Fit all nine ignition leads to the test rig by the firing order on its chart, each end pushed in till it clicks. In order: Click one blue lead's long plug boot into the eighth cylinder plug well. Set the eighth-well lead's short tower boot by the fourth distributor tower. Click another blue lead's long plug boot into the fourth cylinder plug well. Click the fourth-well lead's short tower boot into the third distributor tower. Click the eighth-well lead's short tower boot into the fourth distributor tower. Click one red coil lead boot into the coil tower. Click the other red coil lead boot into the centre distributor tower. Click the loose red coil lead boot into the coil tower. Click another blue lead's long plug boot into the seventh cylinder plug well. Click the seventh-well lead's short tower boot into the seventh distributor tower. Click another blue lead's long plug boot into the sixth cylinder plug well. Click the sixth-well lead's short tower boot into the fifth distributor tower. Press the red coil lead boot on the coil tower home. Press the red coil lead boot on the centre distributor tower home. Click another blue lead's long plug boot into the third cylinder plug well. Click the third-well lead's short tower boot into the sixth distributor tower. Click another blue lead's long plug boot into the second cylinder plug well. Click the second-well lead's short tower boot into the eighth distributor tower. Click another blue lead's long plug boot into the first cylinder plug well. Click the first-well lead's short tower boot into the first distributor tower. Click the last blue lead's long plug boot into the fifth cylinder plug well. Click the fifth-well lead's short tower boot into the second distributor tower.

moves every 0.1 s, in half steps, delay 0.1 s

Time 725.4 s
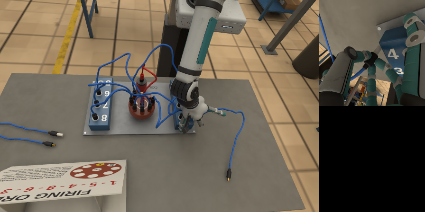C559 R563663337547588511475501597016t500485645i590471645m509511644r489514646l400468640e548530395

hold
hold
R514494502
R532490502t499510495m498500500r506489494
R542484504
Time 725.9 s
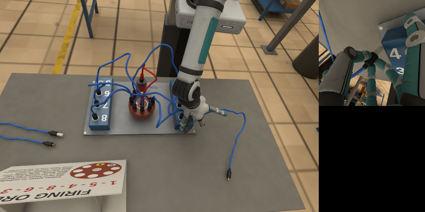C559 R566662337547588511475501597016t500485645i590471645m508512644r489514646l400468640e550529395

R545480509501500502500
R549464518499500507500
R556450528498500510500
R555442544497502512500
R548446561499502512500m497493496r507492495
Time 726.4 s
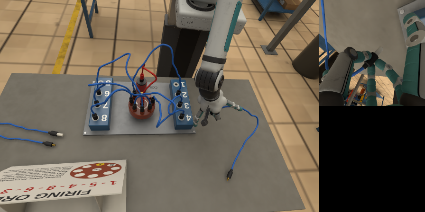C559 R580652344540591510476500597016t500485645i590471645m508513645r488514646l400468640e560517404

R525464579499504503500
R505482591500506496500
R489492597503506492500t500508496m497495498r506493496
R485496596503506492500t500506496i499500500m498496498r505493496
R483498597503506492500t500506497
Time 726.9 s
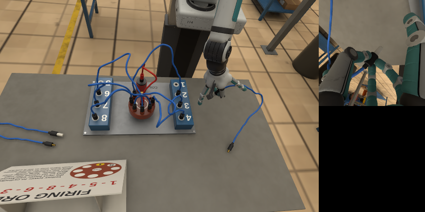C559 R582647368542591508481500598016t500485646i589471645m508512645r490515647l400468640e560505419

R478498596503508492500m498497498r504494496
R466500586501514488500
R450504571499522485500
R436506551500534482500
R428506535498542479500
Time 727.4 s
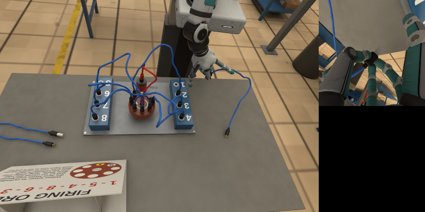C559 R572647388553585499501501600016t500484646i589471645m508512644r490515646l400468640e551502429

R425508524498544477500t500507496r503494497
R426510516498544479500
R428510508499544480500
R432512502500544482500t500508496
R436514496502544486500t500507496m499497499
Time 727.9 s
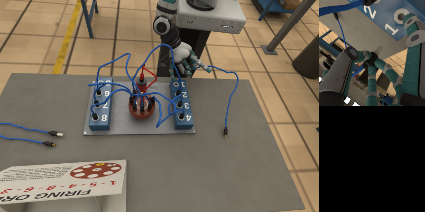C559 R554650391563573475538499592016t500485646i589471645m508512644r490515646l400468640e535505429

R441514493501542488500
R457518494500532491500
R472522498499522494500
R487526500r502492497
R498526501
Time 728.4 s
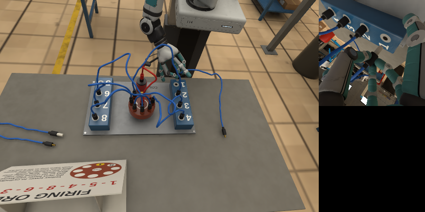C559 R541656389559567456564494577016t500485645i589471645m508512645r490516647l400468640e519514429

R501516502t500506497m498497498r502492496
R500504500
hold
hold
R501498502
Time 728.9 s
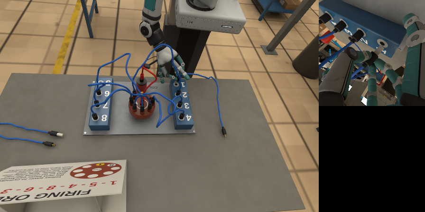C559 R541658389559568456564494577015t500485645i589471645m508511644r491515646l400468640e518515428

hold
R503500501
hold
Rr501493497
R501498502
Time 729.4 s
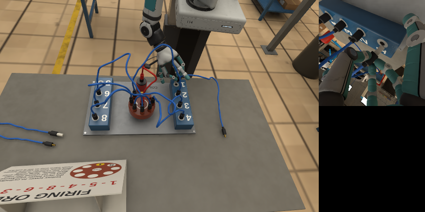C559 R542658389559568456564494577014t500485645i589471645m508511644r491514646l400468640e518515428

hold
hold
hold
Ri501500500r503498499
Rr503499499
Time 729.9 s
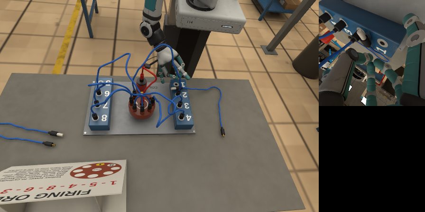C559 R542658389559568456564494577006t500491642i589471645m507509643r492509643l400468640e518515428

Rt500494504i524492484m503504503r499505503l487496489
Rt500497504m501502503r500502503
Rt500499503m500501503r500500503
Rm498498501r502497501
Rt500502499m499499499r501498499
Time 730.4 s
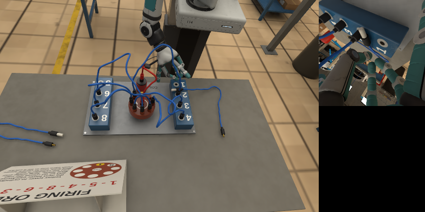C559 R542658389559568456564494577009t500488646i612464630m508511647r492510647l388464630e518515428

Rt500501500m500499500r501499499 B496500500
Rt500501500m499499500r502498499 B485499500
Rt500505497i497501503m496496497r504495497l503501503 B470497500
R500496509t500510494i494502505m494492495r506492495l506502505 B458496500
Rt500498501i501500500m499500501r500501501l499500499 B455496499
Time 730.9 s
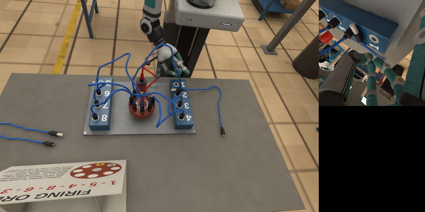C559 R541658400559568456564494577000t500494643i610464631m507507645r494506645l390464632e517515440

Rm500502502 B462497499
B477498500
hold
hold
hold
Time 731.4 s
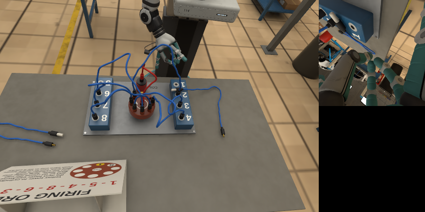C559 R540658411559568456564494577006t500489646i613464629m507509647r493508647l387464629e516516450

hold
hold
hold
hold
hold
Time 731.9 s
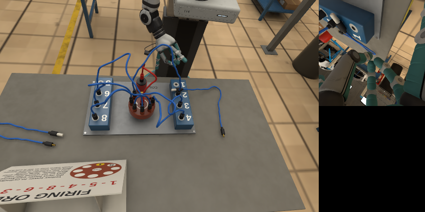C559 R540658411559568456564494577006t500489646i613464629m507509647r493508647l387464629e516515450

Rt500497502i499500501m501502501r499503501l501500501
Rt500480507i494502506m511517506r489517506l507502506
Rt500453508i484505512m523534508r473538507l516505512
Rt500435500i478507514m539554500r463551502l523507515
Rt500445494i479507512m532543497r466547495l521506512
Rt500470493l513504507
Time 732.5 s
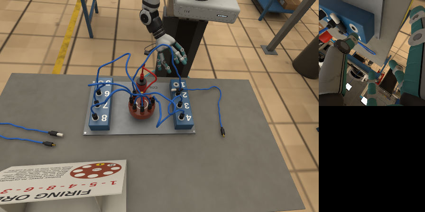C559 R540658411559568456564494577129t500424652i592470644m541557653r458557653l408470644e516515450

Rt500487496m512516494r489516494
Rt500494498
Rm504506497
Rt500498499r499501499
R508496494t500504499i497501500m498498499r501498499l503501500
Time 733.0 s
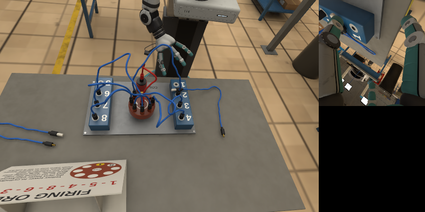C559 R540658411559568456564494577158t500410647i586472647m553572647r448573647l414472647e516515450

R524492477t500508500i493502500m496495500r503495500l507502500
R538488464t500510500i491503500m495493500r505493500l509503500
R546486457t500510500i490503500m494492500r506492500l510503500
R546486457t500508500i490503500m494492500r506491500l510503500
R542486459t500506500i490503500m494492500r506491500l510503500
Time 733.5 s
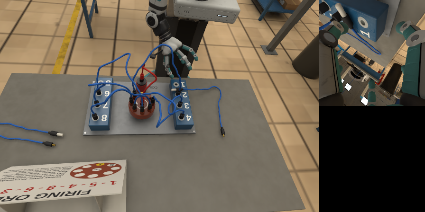C559 R550655401559568456564494577137t500424647i573476647m545562647r455562647l427476647e525513445

R534486465499498507500t500505500i490503500m494492500r506491500l510504500
R527488478499492521500t500505500i490503500m494491500r506492500l510504500
R522490487501488533500t500506500i489503500m494491500r507492500l510504500
R522490487500486540500t500507500i489504500m494491500r507491500l510503500
R523490484500482545500t500508500i489504500m493491500r507491500l511503500
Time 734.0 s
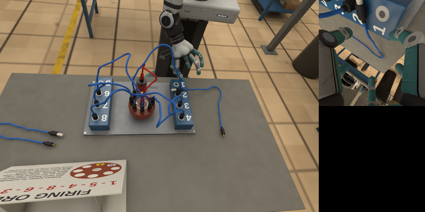C559 R557653395546580461557508582109t500433647i557481647m536549647r465549647l443482647e541506446

R525492483501482548500t500508500i489504500m493491500r506491500l511503500
R524494481500482551500t500509500i489503500m493491500r506491500l511504500
R524494481501482553500t500509500i489503500m493491500r507491500l511504500
R523496484503484552500t500509500i489504500m493491500r507490500l511504500
R521498483501486553500t500509499i489504499m493490499r507490499l511504499
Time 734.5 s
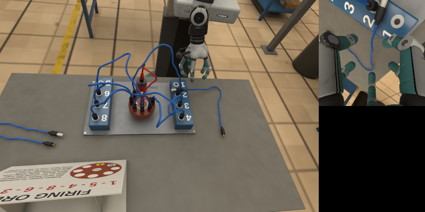C559 R563652390509594467533528590078t500447647i541486647m526536647r474535647l459487647e560500452

R519502484501486553500t500510500i489504500m493490500r507490500l511503500
R517504485500488555500t500511500i489504500m493490500r507491500l511503500
R514506488500490555500t500511500i490503500m494491500r506492500l510503500
R514508487502492555500t500511500i495501500m497495500r503495500l505502500
R510512488503496556500t500511500i497501500m498497500r502497500l504501500
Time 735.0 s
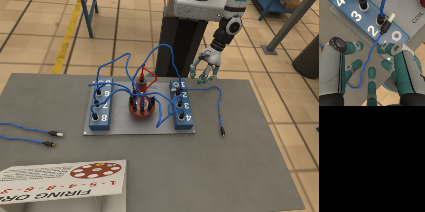C559 R567654385464588467505537593046t500464647i526491647m517522647r483523647l473491647e576505444

R507514492503498556500t500508500
R504514494504500554500t500503499i494502498m496495498r504495498l506502498
R501516493503504552500t500501500i499500500m499499500r501499500l501500500
R499516494501508548500t500501499i499500499m499499499r501499499l501500499
R498516496501508544500t500506498i494502497m497495497r503495497l505502497
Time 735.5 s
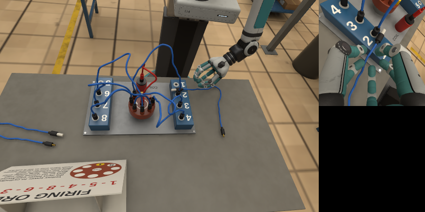C559 R567657383428563471490532594036t500471647i523492646m514519646r486520646l477492646e593519432

R497516499501510539500t500501500i501500500m501501500r499501500l499500500
R496514497499512534500t500499501i501500501m501501501r499501501l499500501
R496510497499508525500t500502499i497501499m498497499r502497499l504501499
R496504502500504513500t500501501i502499501m501502501r499502501l498499501
R497500504i503499501
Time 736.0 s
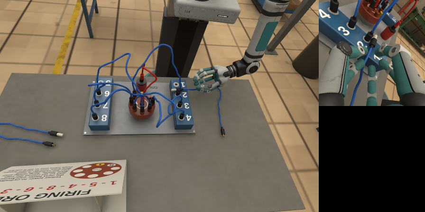C559 R566660382410538479489528595030t500474646i521493645m513517645r487518645l480493645e605540422

hold
hold
Rl499500500
hold
hold
R496498502
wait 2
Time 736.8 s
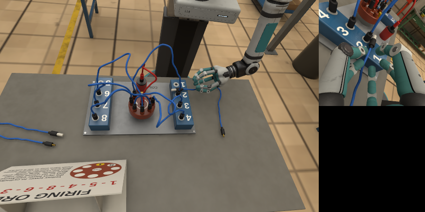C559 R566660382410538479489529595036t500474647i525492647m515520647r485521647l476492647e605540422

R498498501
R498500501
R490508498498502501500
R483518497497502504500
R478524495498504505500
R478524495499504507500
R483520497
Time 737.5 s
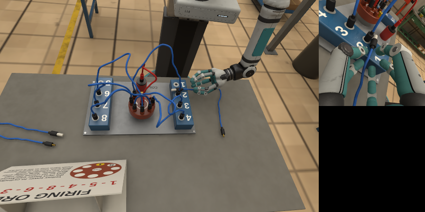C559 R563664381409535480490529595036t500474647i525492647m515520647r485521647l476492647e605544419

R488518499
R488518499
R488518499
R492512502
hold
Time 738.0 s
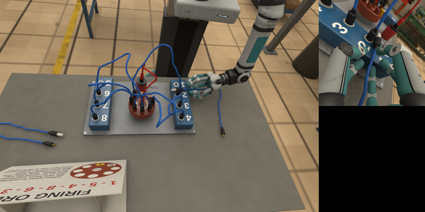C559 R560670380408533481491529595035t500474647i525492647m515520647r485521647l476492647e604551416

hold
hold
R500496500t500503499i499500500m499499500r501499500l501500500
R501494502t500506500i496502500m497496500r503496500l504502500
R501492502i495502500
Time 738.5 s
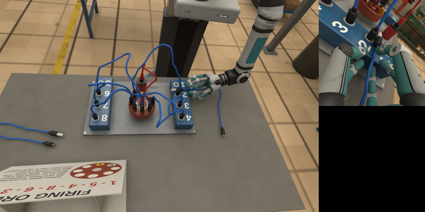C559 R560670380408533480490529595034t500475647i524492647m515520647r485520647l476492647e604551416

R501492502t500505500i495502500m497496500r503496500l505502500
R501492502t500506500i495501500m497496500r503496500l505501500
Rt500506500i495501500m497496500r503496500l505501500
R498494501t500506500i495502500m497495500r503496500l505501500
R499494503t500506500i495502500m496495500r503495500l505502500
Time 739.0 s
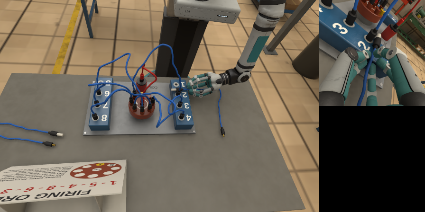C559 R560668380408533480490529595016t500485647i516495647m510513647r490514647l483494647e604549416

R499486507t500506500i495502500m496495500r503495500l505502500
R500476509t500506499i494502499m496495499r504495499l506502499
R501470511t500506499i494502499m496495499r504494499l507503499
R501470511t500506499i494502499m496494501r504493498l507503498
R501470511t500506499i493502500m495493501r505491500l508504499
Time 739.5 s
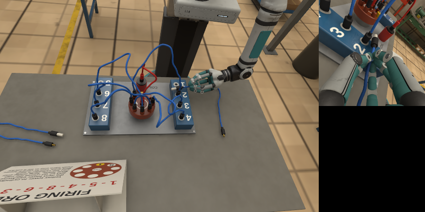C559 R561663382408533480490529595006t500492648i512497648m506509649r493512649l487494649e604544419

R501472511t500508500i491502501m494492499r505490500l510505500
R501482506t500508499i490503499m494492497r505490498l506504499
Ri488503497m494492496r503494495l504504496
Rt500510495m494491495r507488494l513507494
Rt500515492i480506490m490485491r513482490l521510490
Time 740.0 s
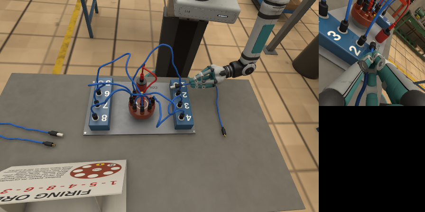C559 R561659383408533480490529595002t500494650i511497652m504507651r493511652l487494651e603540421

R497498504t500519489i473508484m486479485r517475484l528512485
Rt500520488i472508483m484477484r518473482l528511483
Rt500519489
hold
hold
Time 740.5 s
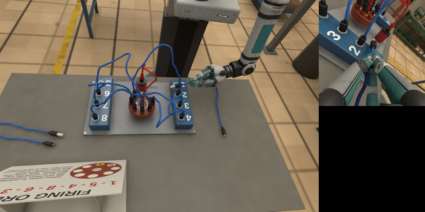C559 R561659383408533480490529595000t500495649i509498651m503506650r494511652l490495652e603540421

hold
hold
R498484501
R498470501499498498500
R503468501496490491500
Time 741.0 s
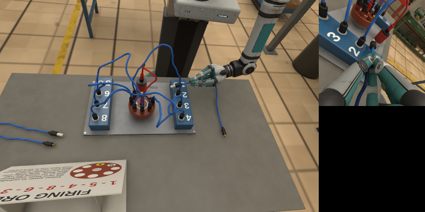C559 R561656383408534480490529595000t500495649i509498651m503506650r494511652l490495652e602537422

R510474502493478481500
R513476500490474471500
R513474500490474465500
R511472499489476459500
R509470500489478454500
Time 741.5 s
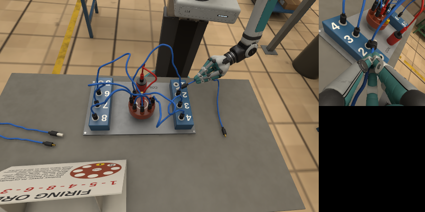C559 R566650382428554457479542588000t500495649i509498651m503506650r494511652l490495652e595518435

R507470501489484450500l528511483
R504472500490488447500
R503472501493494445500
R498472501495498445500
R492474502498502445500
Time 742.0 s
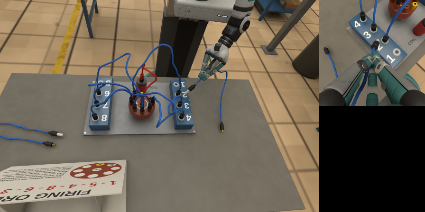C559 R568643381466577446497556582000t500496649i509498651m503506651r495511652l489495652e575501452

R487478504504504449500
R482480504508506454500
R478482504513506458500
R470486508516506461500
R466488508517506463500
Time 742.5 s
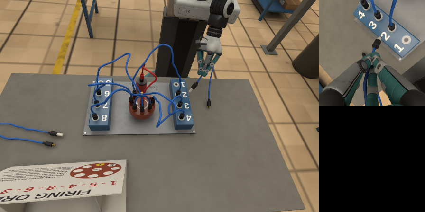C559 R564638383499589455524544586000t500496649i509498651m504506651r495511652l489495652e563496464

R459490507518508460500
R453492509521508461500
R450496511525506465500
R450498511530504470500
R449500509531502478500
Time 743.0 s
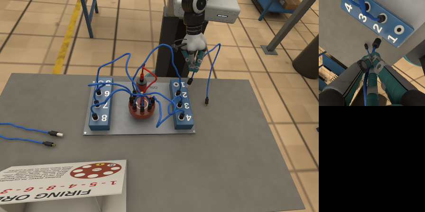C559 R553637385528593474540513591000t500496649i509498651m504506650r495510652l489495652e553497460

R450502511532498484500
R452504512531496487500
R458502509527496491500
R476500505516498497500
R493500504
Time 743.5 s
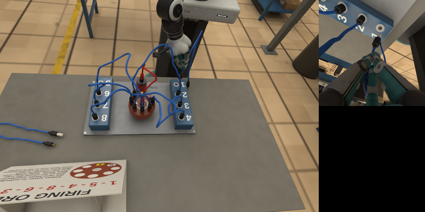C559 R542638388538593498538486591000t500496649i509498651m504506650r495510652l489495652e545503450

hold
hold
hold
hold
hold
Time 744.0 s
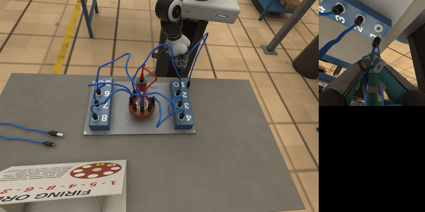C559 R542638388538593498538486591000t500496649i509498651m504506650r495510652l489495652e545503450

hold
hold
hold
hold
hold
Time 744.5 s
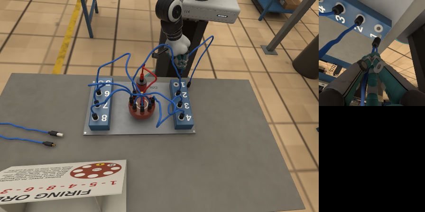C559 R542638388538593498538486591000t500496649i509498651m504506650r495510652l489495652e545503450

hold
hold
R496502502497500499500
R494508501493500499500
R492510502490500498500
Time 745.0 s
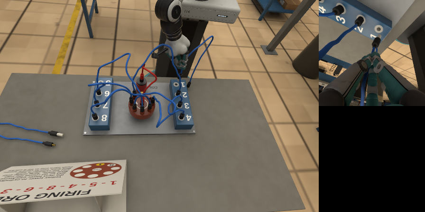C559 R541639388538592496538488592000t500496649i509498651m504506650r495510652l489495652e545503450

R492510502490500498500
R492510502490500498500
R494508501493500499500
R496504502496500500500
hold
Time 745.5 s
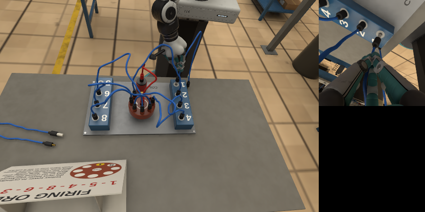C559 R539642388539592489538495592000t500496649i509498651m504506650r495510652l489495652e543503450

hold
hold
hold
hold
R501498502
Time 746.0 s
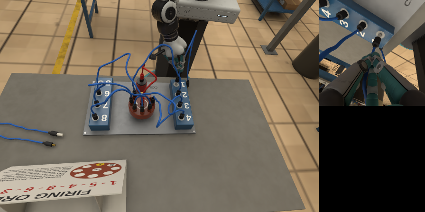C559 R539642388539592489538495592000t500496649i509498651m504506650r495510652l489495652e543503450

hold
hold
hold
R503500505
R504502507
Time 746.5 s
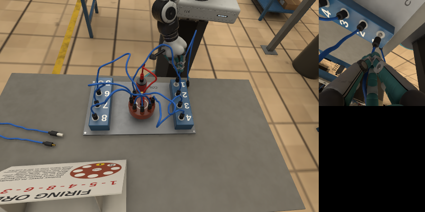C559 R540642388539591489538495592000t500496649i509498651m504506650r495510652l489495652e543503450

R501504506
R500506504
R499508503
R499508503
R499506503
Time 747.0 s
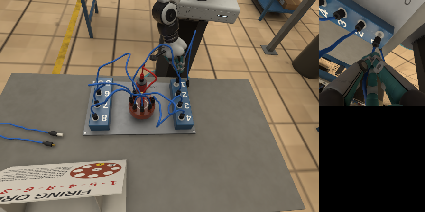C559 R540644388539591489538495592000t500496649i509498651m504506650r495510652l489495652e542504449

R501506502
R501506502
R499506503
R499506503
hold
